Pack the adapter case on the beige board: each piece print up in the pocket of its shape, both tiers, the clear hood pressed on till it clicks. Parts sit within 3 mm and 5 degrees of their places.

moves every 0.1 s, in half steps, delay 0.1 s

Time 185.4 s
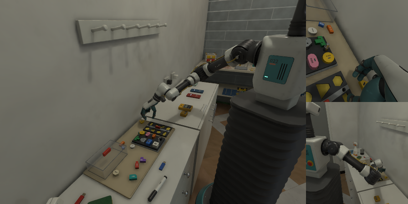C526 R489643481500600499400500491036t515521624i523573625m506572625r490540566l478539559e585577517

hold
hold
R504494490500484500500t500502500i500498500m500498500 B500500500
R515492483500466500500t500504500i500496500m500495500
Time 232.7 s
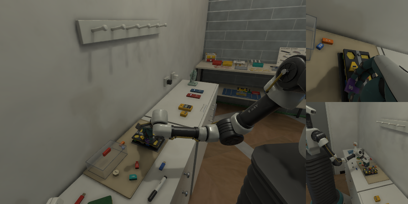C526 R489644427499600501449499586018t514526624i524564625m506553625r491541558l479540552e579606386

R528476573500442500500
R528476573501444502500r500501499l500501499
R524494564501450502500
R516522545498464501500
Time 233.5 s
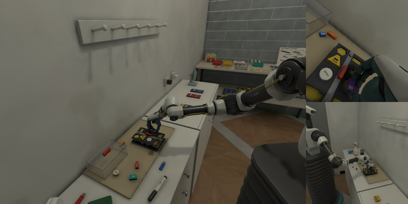C526 R496645447499600500412499547018t514526624i524564625m506553625r490542556l478542551e597588415

Rt503516497m500495498r500501499
R502498499
R499502498501502502500
R498506496501506502500
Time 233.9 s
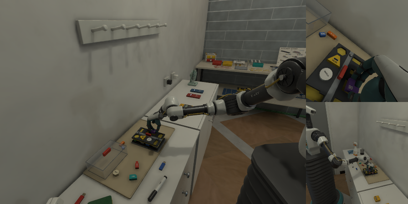C526 R496645447498600500412498547018t515526625i524565625m507553625r490543556l478542551e597588415

R498508496
R499506498
R499506498
R501506497
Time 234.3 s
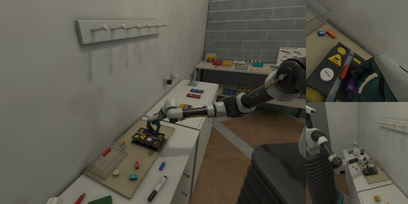C526 R496647447498600501413498549018t515526625i524565625m507553625r490543556l478542551e596590414

R501504497
hold
hold
hold
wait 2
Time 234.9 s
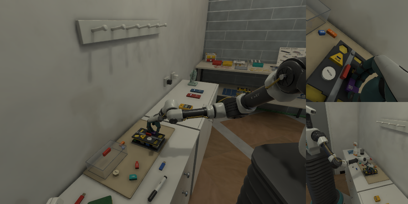C526 R496648447498600501413498549018t515526625i524565625m507553625r490543556l478542551e596591413

R498498496
hold
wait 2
Rt501508498i499495499m500497499
Rt500501500i500499500m500499500
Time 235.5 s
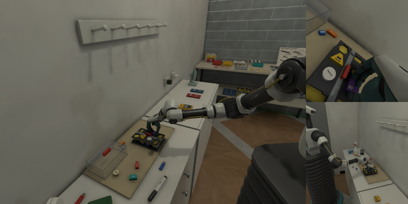C526 R495648447498600501413498549018t515526625i524565626m507553625r490543556l478542551e595591412

Rt500498500i500502500m500502500
Rt500496500i500504500m500504500
Rt500492499i500509499m500515499r500499502l500499501
Rm500516500r500498506l501497503
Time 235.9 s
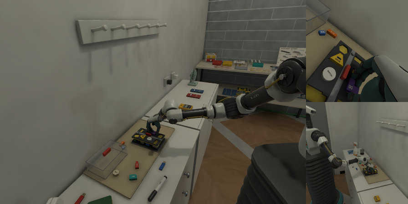C526 R495648447498600501413498549023t514524625i524569626m507557626r490543556l478542551e595591412

Rt501494500i500501500r500499504l501498505
Rm500504500r500499503
R500480494500502500500t501499500r500499505l500500502
R496454484500506500500t501500500l500500503
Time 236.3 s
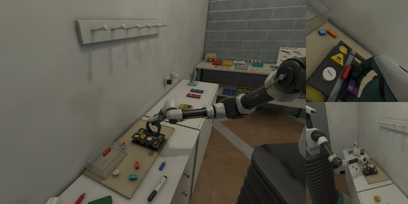C526 R495648447498600500413498549039t515517624i524572626m507571625r490541561l479539555e595591412

R487450462500514500500t500503500r500501503
R477474432500526500500t500505500r500500502
R468500410500534500500l500500502
R462510401500538500500t500503500
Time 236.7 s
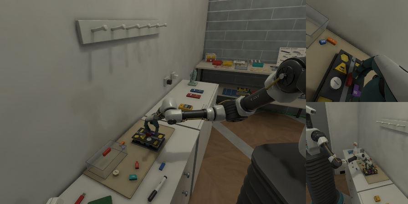C526 R492642437498600500421498561035t515521624i524571626m507571625r490540566l479539558e594593410

R462514401499538498500
R465516402499538498500
R465516404499538498500
R468514405499538498500
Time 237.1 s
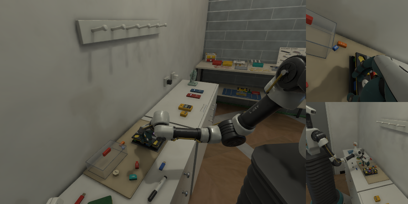C526 R484645417498600500440499580033t515523624i524571626m507571625r490540566l478539559e581607385

R467514403500538500500
R468514405502536499500
R466514406501536497500
R465514404499538498500
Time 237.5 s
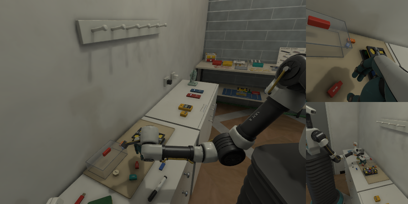C526 R477649397499600500464499593033t515523624i524571626m507571625r490540566l478539559e568608363

R467514408500536500500
R472512414500534500500
R481508437500526500500
R492502469
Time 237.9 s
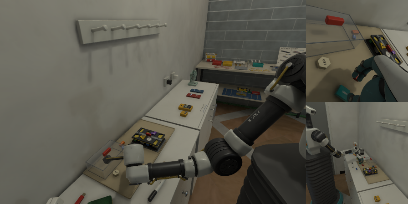C526 R470652379500600500489500599033t515523624i524571626m507571625r490540566l478539559e555601347

hold
hold
hold
hold
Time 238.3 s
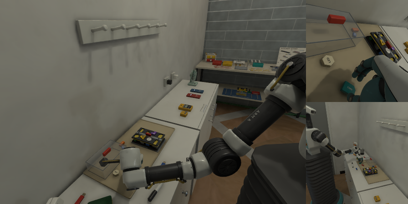C526 R469652377500600500492500600033t515523624i524571626m507571625r490540566l478539559e552598345

hold
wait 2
R504496498
hold
hold
